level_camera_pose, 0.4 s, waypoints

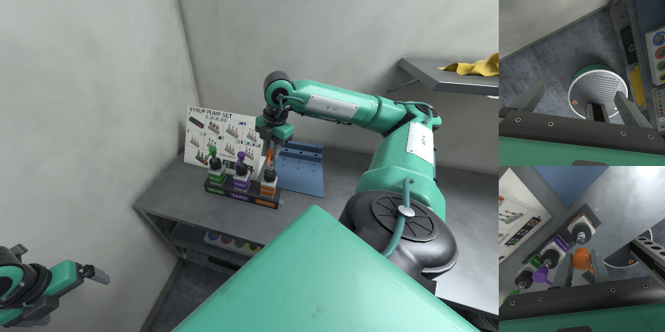R 73 362 430, 1 100 0, 69 0 -73, 28. L -423 517 65, 0 100 0, 77 0 64, 110. Base. Head -40 44. Camera 636, 0 70 72, 100 0 0
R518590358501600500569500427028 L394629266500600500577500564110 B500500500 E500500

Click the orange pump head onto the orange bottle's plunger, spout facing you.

R518592357500600500568500427018
